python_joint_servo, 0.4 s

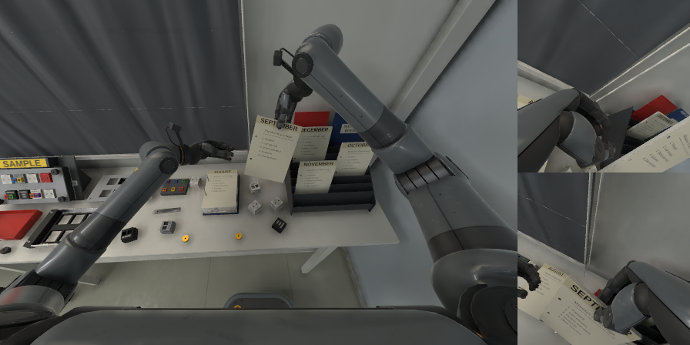R joints 60 39 -34 99 68 -99 60, 596 -67 398, -38 25 -89, 92 6 -38, 0, tips 17 38 123, 24 54 125, 6 53 124, -13 52 121. L joints 11 46 -17 120 69 -48 83, 565 102 303, -1 -97 -26, -89 -11 44, 19, tips 16 -29 124, 25 -65 125, 6 -64 125, -14 -65 121. Torso joints 722. Base. Head 0 50. Camera 127 0 722, 64 0 -77, 0 -100 0
right.servo_j([1.050, 0.689, -0.586, 1.729, 1.185, -1.736, 1.055])
right.gripper.move(0.000)
right.move_thumb(0.017, 0.038, 0.123)
right.move_index(0.024, 0.054, 0.125)
right.move_middle(0.006, 0.053, 0.124)
right.move_ring(-0.013, 0.052, 0.121)
left.servo_j([0.190, 0.807, -0.303, 2.095, 1.201, -0.839, 1.447])
left.gripper.move(0.019)
left.move_thumb(0.016, -0.029, 0.124)
left.move_index(0.025, -0.065, 0.125)
left.move_middle(0.006, -0.064, 0.125)
left.move_ring(-0.014, -0.065, 0.121)
torso.move(0.722)
base.move(0.000, 0.000, 0.000)
head.move(-0.002, 0.880)

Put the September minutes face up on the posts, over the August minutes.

right.servo_j([1.023, 0.601, -0.653, 1.679, 1.134, -1.661, 1.091])
right.move_thumb(0.022, 0.069, 0.108)
right.move_index(0.022, 0.034, 0.115)
right.move_middle(0.006, 0.046, 0.120)
right.move_ring(-0.013, 0.049, 0.119)
left.servo_j([0.189, 0.808, -0.300, 2.092, 1.210, -0.838, 1.441])
